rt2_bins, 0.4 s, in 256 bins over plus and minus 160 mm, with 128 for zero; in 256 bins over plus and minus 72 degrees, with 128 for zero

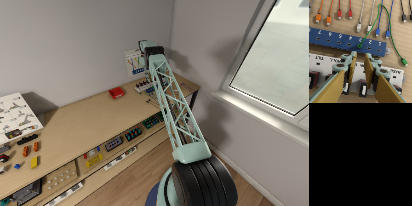R 938 -442 114, -30 2 -95, -5 100 4, 20. Base. Camera 48 161 751, 59 -44 -68, -60 -80 0

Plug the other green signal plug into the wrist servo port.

0 127 144 149 149 103 145 226 128 128 128
